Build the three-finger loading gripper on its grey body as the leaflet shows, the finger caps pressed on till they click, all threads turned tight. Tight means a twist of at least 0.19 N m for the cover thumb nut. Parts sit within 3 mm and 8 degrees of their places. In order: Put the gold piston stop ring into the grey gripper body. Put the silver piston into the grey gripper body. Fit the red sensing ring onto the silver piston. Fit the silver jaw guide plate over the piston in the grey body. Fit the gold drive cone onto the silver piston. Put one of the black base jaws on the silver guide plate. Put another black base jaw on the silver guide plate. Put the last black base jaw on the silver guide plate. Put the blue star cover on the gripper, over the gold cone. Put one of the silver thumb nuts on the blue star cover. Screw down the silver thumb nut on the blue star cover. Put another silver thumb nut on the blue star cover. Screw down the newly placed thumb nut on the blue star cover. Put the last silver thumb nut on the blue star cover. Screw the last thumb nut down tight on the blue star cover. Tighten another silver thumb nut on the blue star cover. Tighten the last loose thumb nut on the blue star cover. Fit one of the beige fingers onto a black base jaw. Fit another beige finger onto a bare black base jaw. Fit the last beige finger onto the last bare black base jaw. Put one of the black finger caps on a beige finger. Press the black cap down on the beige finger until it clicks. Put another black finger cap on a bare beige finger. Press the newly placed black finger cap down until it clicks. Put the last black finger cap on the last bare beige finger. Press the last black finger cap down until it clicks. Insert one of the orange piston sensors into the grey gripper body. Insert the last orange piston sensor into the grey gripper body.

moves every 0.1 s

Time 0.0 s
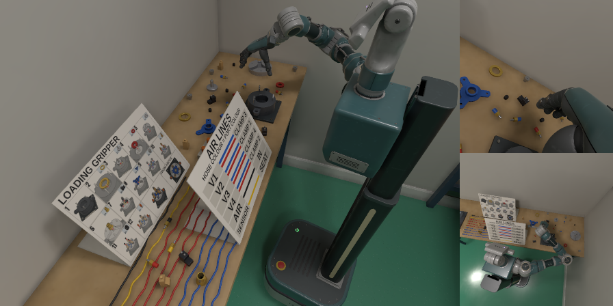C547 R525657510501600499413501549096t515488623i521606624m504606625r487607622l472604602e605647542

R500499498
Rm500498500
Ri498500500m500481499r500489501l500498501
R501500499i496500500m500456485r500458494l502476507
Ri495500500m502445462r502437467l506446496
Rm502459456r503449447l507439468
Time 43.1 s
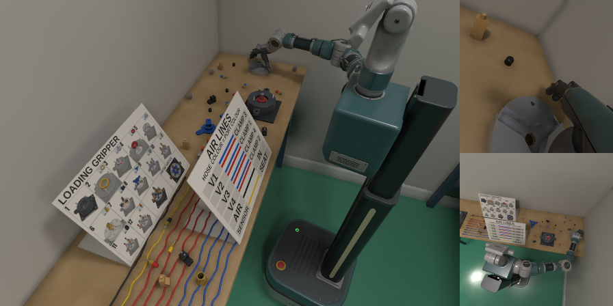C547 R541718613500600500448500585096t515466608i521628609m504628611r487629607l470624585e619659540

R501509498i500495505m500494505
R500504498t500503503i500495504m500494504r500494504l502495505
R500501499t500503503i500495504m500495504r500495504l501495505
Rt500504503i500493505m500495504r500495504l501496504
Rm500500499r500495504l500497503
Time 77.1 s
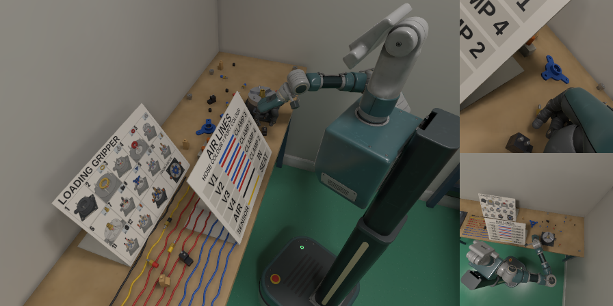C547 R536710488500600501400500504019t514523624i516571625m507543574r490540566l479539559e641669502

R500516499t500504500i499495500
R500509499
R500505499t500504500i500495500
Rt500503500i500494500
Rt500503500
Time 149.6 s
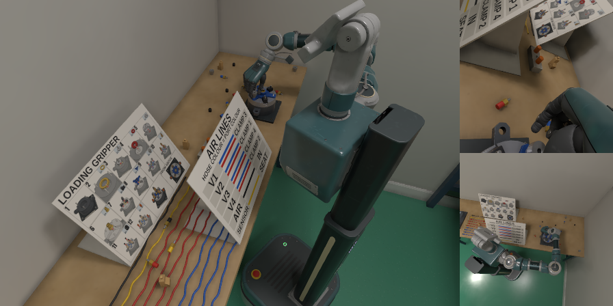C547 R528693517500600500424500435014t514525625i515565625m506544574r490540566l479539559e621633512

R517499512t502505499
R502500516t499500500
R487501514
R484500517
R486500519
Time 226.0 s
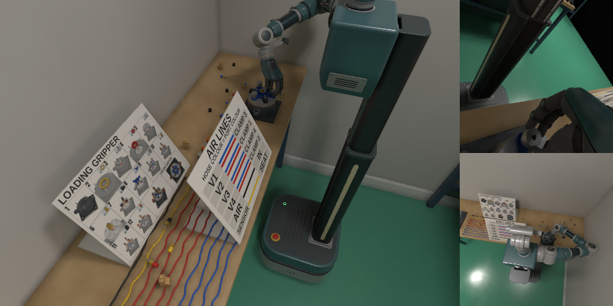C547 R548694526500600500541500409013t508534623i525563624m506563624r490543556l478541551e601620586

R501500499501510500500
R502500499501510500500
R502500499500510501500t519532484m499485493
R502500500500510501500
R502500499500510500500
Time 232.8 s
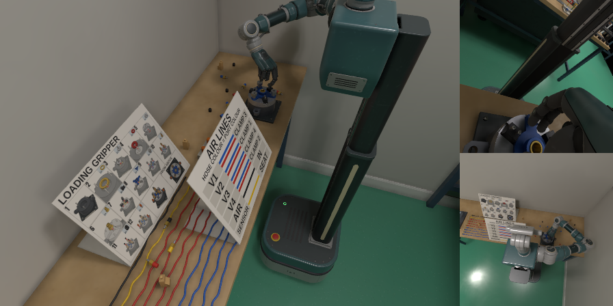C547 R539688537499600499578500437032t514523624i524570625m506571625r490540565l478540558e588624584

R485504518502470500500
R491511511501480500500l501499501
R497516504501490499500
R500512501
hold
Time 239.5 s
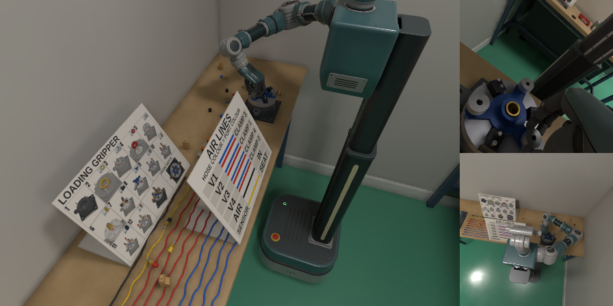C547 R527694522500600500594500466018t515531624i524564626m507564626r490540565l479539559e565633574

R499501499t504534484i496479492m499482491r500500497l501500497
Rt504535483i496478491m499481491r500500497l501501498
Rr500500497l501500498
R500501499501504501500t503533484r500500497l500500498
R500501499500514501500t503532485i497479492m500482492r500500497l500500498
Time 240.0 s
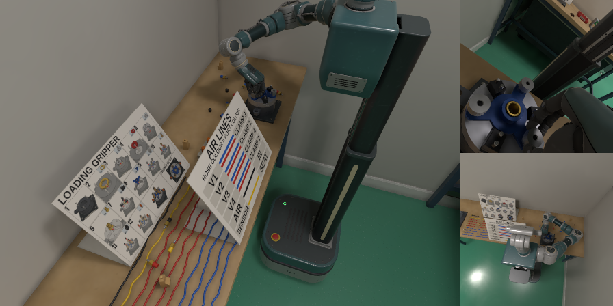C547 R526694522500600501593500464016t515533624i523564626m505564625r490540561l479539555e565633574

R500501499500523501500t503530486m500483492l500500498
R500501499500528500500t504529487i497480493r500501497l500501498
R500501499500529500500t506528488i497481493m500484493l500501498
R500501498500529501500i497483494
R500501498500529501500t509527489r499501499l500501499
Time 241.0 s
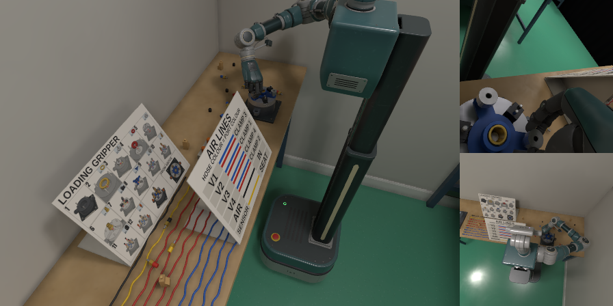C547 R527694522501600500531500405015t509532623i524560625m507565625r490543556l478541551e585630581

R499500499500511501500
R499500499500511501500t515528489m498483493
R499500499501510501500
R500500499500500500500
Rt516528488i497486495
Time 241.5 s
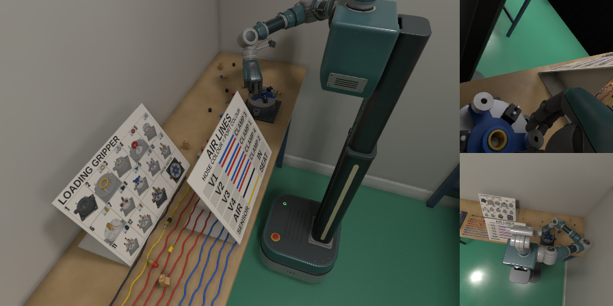C547 R528694522501600500521500402015t510532623i524560625m505564625r490543556l478541551e588630582

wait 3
Rt514528489m500485493
Rt507514496i499493498m500492497
Rt500499500i500501500m500499500
R501499499m500501500
Rt501498500i499502500m500501500
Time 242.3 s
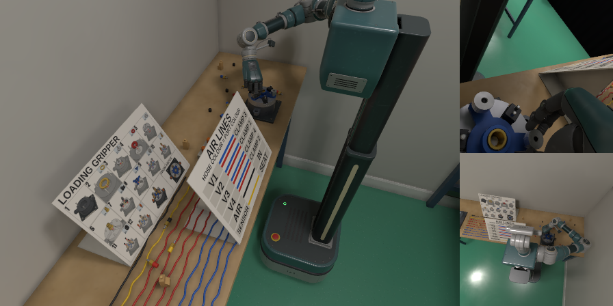C547 R528694522501600500523499403019t510530624i525562625m505566626r490543556l478541551e588630582

Rt501499500i500502500m500502500
R500500498t501497500i500503500m500503500
Rt502494500i500508500m500506499r500499502l501498502
Rr500498506l500498505
Rt503496501i499504500m501501500r500498504l501498505
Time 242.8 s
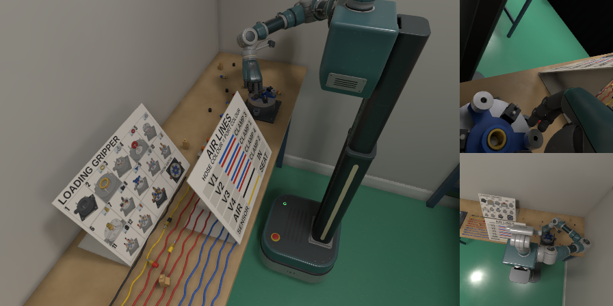C547 R527694522501600500522500402032t513524624i524571625m505572625r490541560l478539554e588630582

Rr500497504l500500503
R501499499m501498500r500498504l500500502
Rl500500502
Rt500501500l501499502
R500498499r500501502l501500502
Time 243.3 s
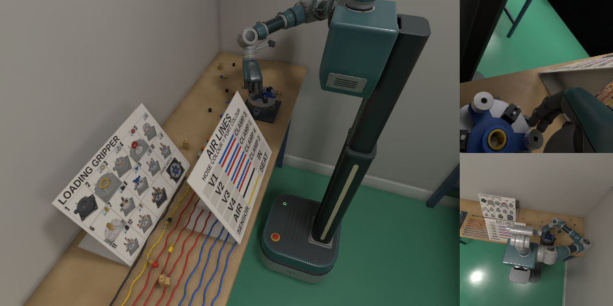C547 R528694522501600500522500402032t515523625i523570625m506570625r490539564l479539558e588630582

R500493499
R501487498
R499483505500505500500l500500501
R495483517500513500500
R490488530500521500500
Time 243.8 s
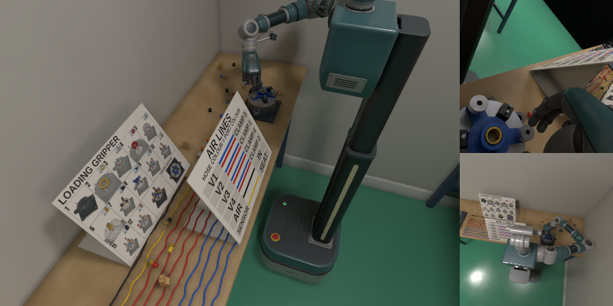C547 R526686527501600500509500400032t515523625i523570625m506570625r490540566l479539560e591626584

R487497539500528500500
R485503543500531501500
R484506544500532501500
R484506544501532501500
R485506544501532500500
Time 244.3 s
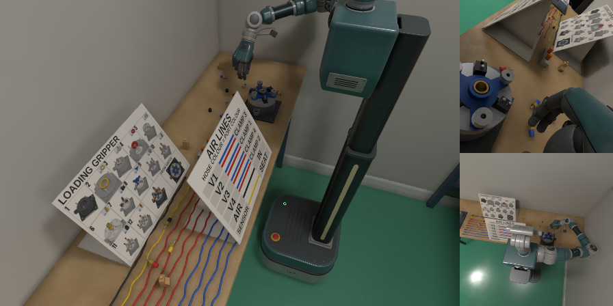C547 R517689551500600500453500412032t515523625i523570625m506570625r490540566l479539560e603620586

R485506544500532501500
R485506543500532501500
R485506543501532501500e504494501
R484506544501532501500
R484505543501531501500
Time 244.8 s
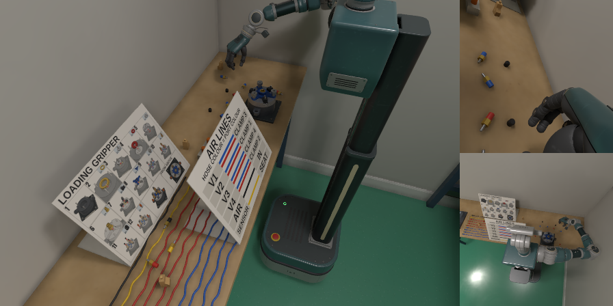C547 R508693576500600499411499455032t515523625i523570625m506570625r490540566l479539560e606618586

R485506540501530500500
R487504533501526500500
R491503524500519501500
R495502514501511501500
R499501505501505500500
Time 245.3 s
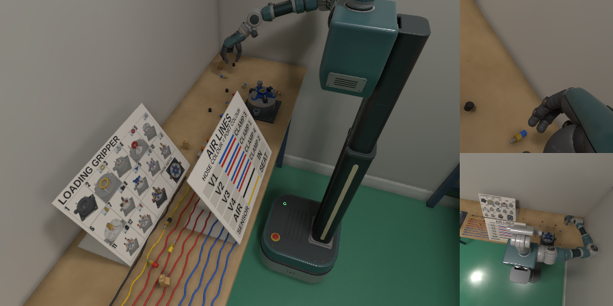C547 R503695591499600500401499489032t515523625i523570625m506570625r490540566l479539560e604619586

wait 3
R500499498
hold
Rt500495501i500506502m500495497
Rt500484501i497518502m499483485
Rt500473500i496528500m499476469
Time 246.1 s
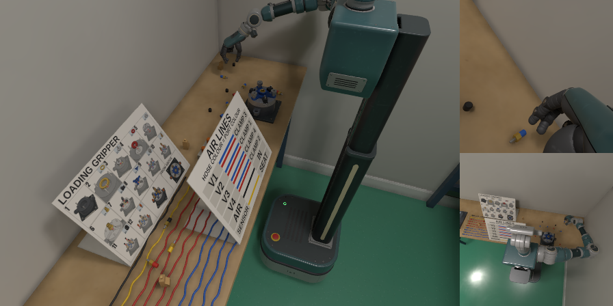C547 R503695591500600500401500490037t515518626i523578627m506563620r490540566l479539560e604619586

Rt501471498i495528497m500480459
Rt500479497i494517496m501491467
Rm501498485
Rm500499494
Rt500499500m500500496
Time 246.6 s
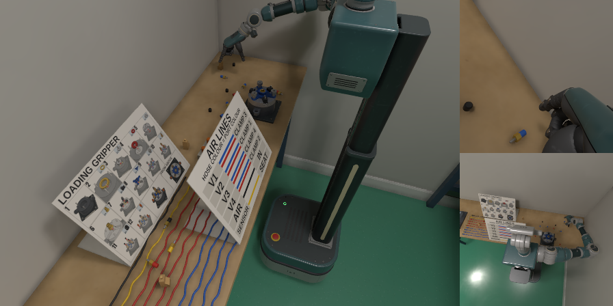C547 R503695591500600500401500490070t515489623i515605624m506544578r490540566l479539560e604619586

R500499499500501500500t501503501i500497501
R499500504500505500500t500508501i500491501
R497501511500509500500t500513501i500488501
R493501520500516500500t500512500i500488500
R490500528500522500500t500511500i500488500
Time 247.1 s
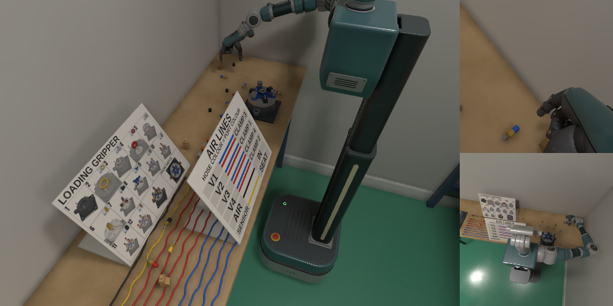C547 R501695596500600500400500504052t515500624i515592625m506544574r490540566l479539560e602620586

R488499534500526500500t500512500i500487500
R487500537501527500500t500514500i500488500
R487503535501526500500t500512500i500488500
R488505530501523501500t500510500i500495500e477508497
R492509522501517501500t500507500i500495500
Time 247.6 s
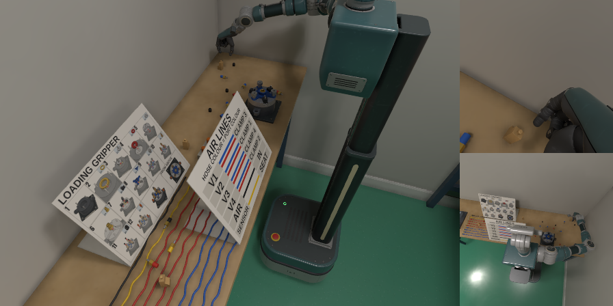C547 R494697613500600499411500545027t515517624i515575625m506544574r490540566l479539560e593624585

R496512513501511500500t500502500i500497500
R499508505t500499500i500499500
Rt501507498i501491498m500500499r500500499l500500499
R501499499t500502500i500499500m500500501r500500501l501500500
Rt500507499i500493499m500500499r500500499l500500499
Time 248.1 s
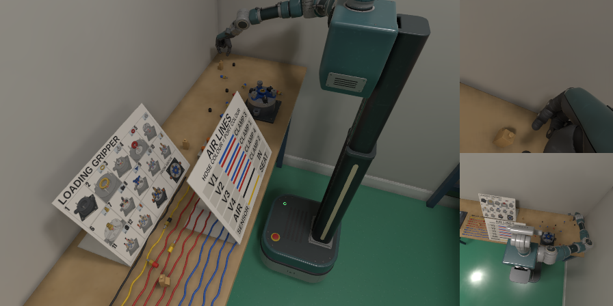C547 R492701619500600500418500557017t515524624i516569625m506544573r490540565l479539559e589626584

R499501497t499498501i499502501m500500501r500500501l500500501
R492509491500499500500i499502500
R488517486500498500500
R491523489i500502500
R497522495t500504500i500497500
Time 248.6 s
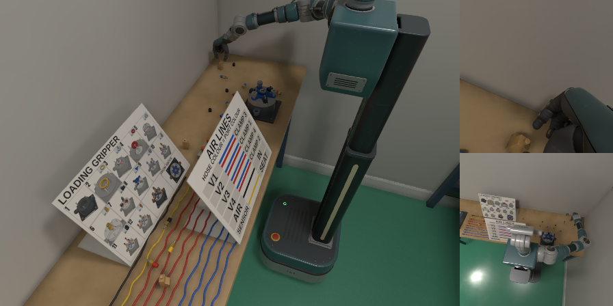C547 R488707615500600500417500555019t515523625i515571625m506544574r490540566l479539560e585630582

R501517498t500506500
R502509499i500496500
R501503499t500505500i500496500
R501501499t500505500i500496500
Ri500496500
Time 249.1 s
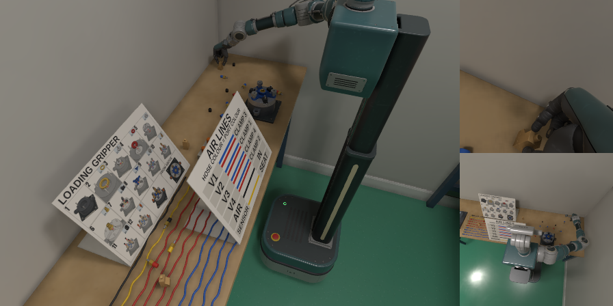C547 R489713615500600500417500555009t515530625i515566625m506544574r490540566l479539560e583632580

Rt500505500i500496500
Rt500505500i500496500
Rt500505500i500496500
Rt500500499
Rt500504499i500496499m500500499r500500499l500500499
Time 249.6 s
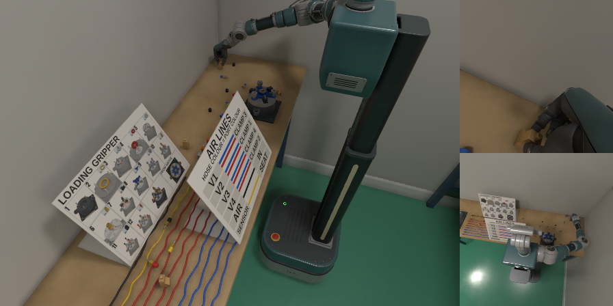C547 R489713615500600500417500555003t515534625i515562626m506544574r490540566l479539560e583632580

R501499498t501509497i501492497m500500497r500500497l501500497
R501498498t502513496i502490496
Rt501512496m500500497r500500497l501501497
Ri502490497m500500497r500500497l501500497
Rm500500497r500500497
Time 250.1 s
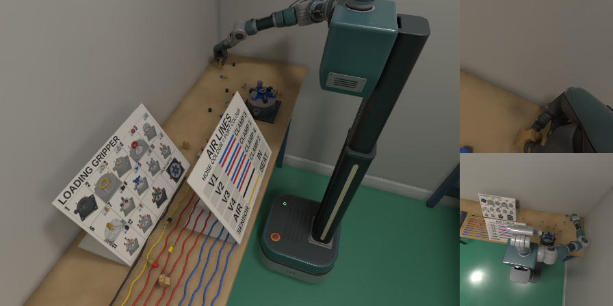C547 R489713615500600500417500555001t515536624i516561625m506544570r490540562l479539556e584632580

Ri501489497m500500497r500500497l500500498
R501495498
R501488498m500500497r500501497l500500498
R502476495500498500500
R505463490500495500500m500500497l500501498
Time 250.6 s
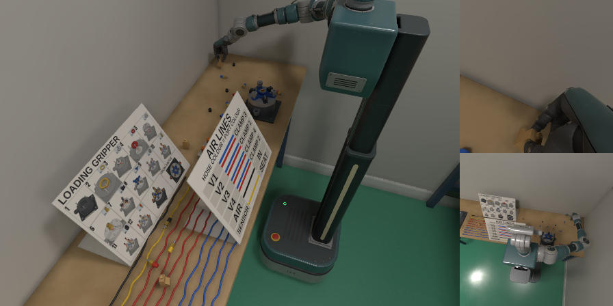C547 R489708615500600500416500554001t515536624i515561625m506544566r491540558l479539553e586630582

R509456482500489500500m500500497r499501498
R515457471500481500500
R518462464500476500500
R520467460500474500500m500501499r500502499l500501499
R520472458500472500500
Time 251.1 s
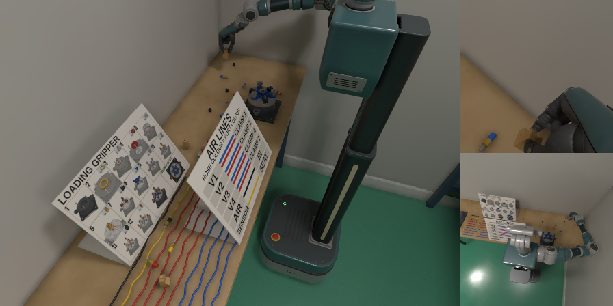C547 R498686598499600501402499518001t515536624i515561625m507545563r490542556l478541551e601618586

R521476457499471500500
R521480456499471499500
R522485455499470499500
R522491455499470499500
R522496455499470500500
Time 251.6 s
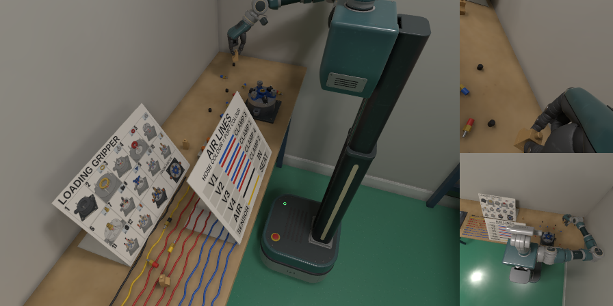C547 R509677575500600501407500464001t515536624i515561625m507545563r490543556l478542551e611611587

R523499454499469500500
R523500454500469500500
R522500454500470499500
R522500455499470499500e497499501
R522500454499469499500e494502501
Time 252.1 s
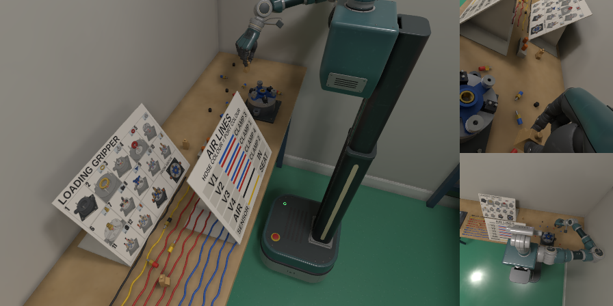C547 R520677554499600500436500423001t515536624i515561625m507545563r490543556l478542551e612610587

R522500455499469500500
R523501454499470499500
R523500454500470499500
R522502456500471499500
R520504458500472499500
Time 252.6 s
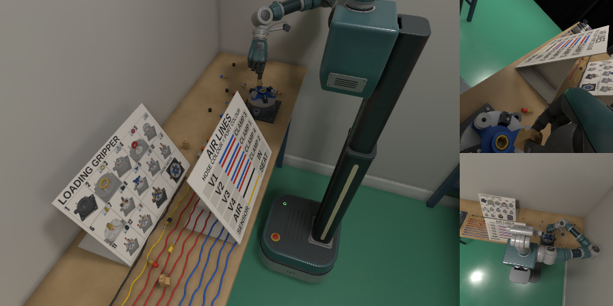C547 R534677528500600500493500400001t515536624i515561625m507545563r490543556l478542551e605615587

R517508466500477500500
R512513476499485500500
R507512487499492499500
R503505494
hold
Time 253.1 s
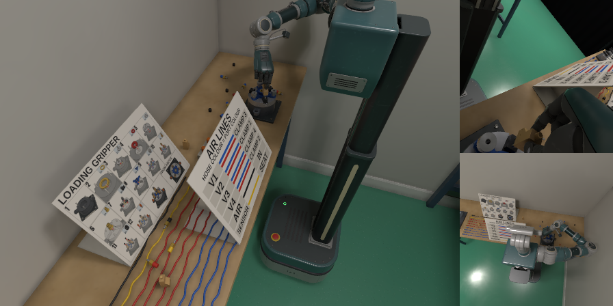C547 R538682520501600499513499401001t515536624i515561625m507545563r490543556l478542551e599621585

hold
hold
hold
R500500499
hold
R500500499
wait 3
R501501499
R502503499500499499500
R502505499500499498500
